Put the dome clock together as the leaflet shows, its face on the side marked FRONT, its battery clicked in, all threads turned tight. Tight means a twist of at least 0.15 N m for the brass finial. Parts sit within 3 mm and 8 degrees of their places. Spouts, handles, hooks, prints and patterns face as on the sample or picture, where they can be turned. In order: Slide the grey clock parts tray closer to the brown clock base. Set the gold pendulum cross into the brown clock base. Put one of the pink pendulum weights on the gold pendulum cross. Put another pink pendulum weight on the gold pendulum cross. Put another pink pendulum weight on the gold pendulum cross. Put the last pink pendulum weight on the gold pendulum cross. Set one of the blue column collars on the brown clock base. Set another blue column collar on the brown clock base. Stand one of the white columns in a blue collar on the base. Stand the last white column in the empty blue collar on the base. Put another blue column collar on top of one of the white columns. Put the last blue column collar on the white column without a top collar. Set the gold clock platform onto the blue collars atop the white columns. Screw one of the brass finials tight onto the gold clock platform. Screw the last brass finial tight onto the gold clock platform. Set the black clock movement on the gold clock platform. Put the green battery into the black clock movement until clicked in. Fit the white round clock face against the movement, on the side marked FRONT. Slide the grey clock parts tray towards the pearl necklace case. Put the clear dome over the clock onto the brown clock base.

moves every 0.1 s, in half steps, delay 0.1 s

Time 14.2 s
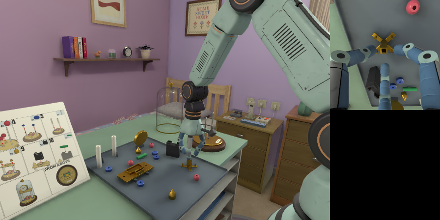C516 R525602430500600500404500473035t500475646i522513646m478513647e551467385

R500534502
R500522500
hold
hold
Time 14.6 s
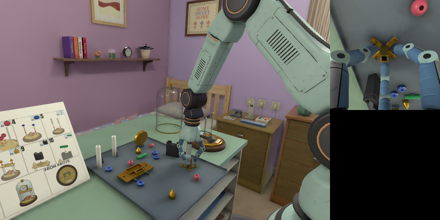C516 R525608431500600499404500473035t500475646i522513646m478513647e549471389

Rt500504500i496498500m504497500
hold
Rt500504500m504498500
Rt500504500i496498500m505498500
Rt500504500i496498500m505498500
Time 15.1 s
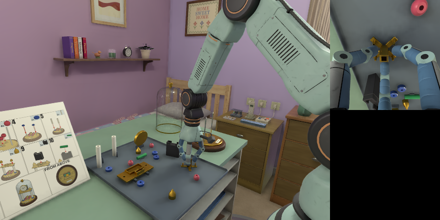C516 R525608430500600499404500473026t500479646i519511646m482510647e549471389

Rt500504500i496498500m505497500
Rt500504500i496498500m505497500
Rt500504500i496498500m505497500
Rt500502500i496498500m503498499
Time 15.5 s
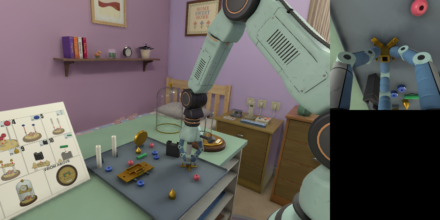C516 R525608430500600499404500473016t500483646i515509647m487508647e549471389

Rt500502499i496498498m504497497
Rt500507496i490494494m510494493
Rt500512493i485491490m515491490
Rt500513494i486490491
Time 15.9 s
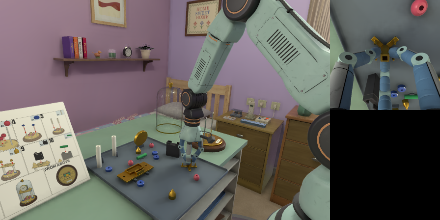C516 R525608430500600499404500473012t500484646i512508646m490506645e549471389

Rm513493493
Rm511494494
Ri488489492
hold
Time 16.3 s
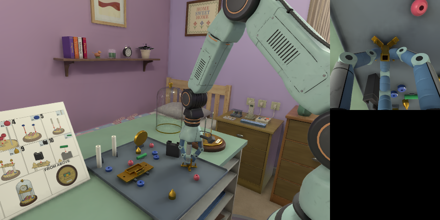C516 R525608430500600499404500473010t500485646i512508645m491505645e549471389

R500496500
R500482500
R500466502
R500442508500498500500t500512494i488488492
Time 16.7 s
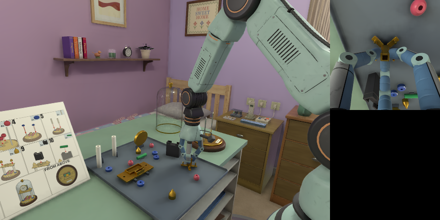C516 R525605431500600499404500473010t500485646i512508645m491505645e550469387

R501422516500494500500
R504410529498494498500
R512408543498494498500
R523418558498492498500
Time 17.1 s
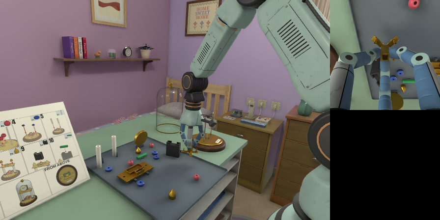C516 R525590434501600499405500470010t500485646i512508646m492505645e554464382

R533430570498492498500i488487491m509495495
R543448578498494498500
R548460583500494498500
R548464583501492496500
